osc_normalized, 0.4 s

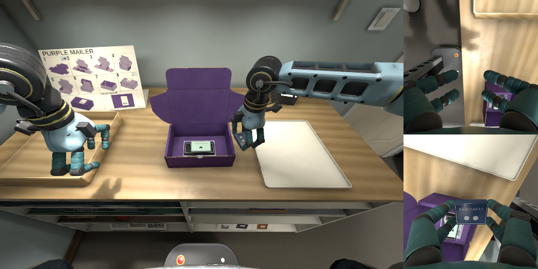R 448 -144 131, -1 -1 -100, -96 -28 1, 52, tips 19 -33 130, 19 35 131, -19 35 131, -19 -34 131. L 330 269 191, 0 0 -100, 100 0 0, 36, tips 19 26 111, 19 -26 111, -19 -26 111, -19 26 111. Base. Head 0 49. Camera 132 1 511, 66 0 -75, 0 -100 0

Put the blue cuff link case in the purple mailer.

[0.129, 0.631, -0.051, -0.003, 0.005, -0.271, 0.34, 0.000, 0.000, 0.000, 0.000, 0.000, 0.000, 0.000, 0.000, 0.000, 0.000, 0.000, 0.000, -0.001, 0.003, 0.000, 0.000, 0.000, 0.000, 0.35, 0.000, 0.000, 0.000, 0.000, 0.000, 0.000, 0.000, 0.000, 0.000, 0.000, 0.000, 0.000, 0.000, 0.000, 0.000, 0.000, 0.000]
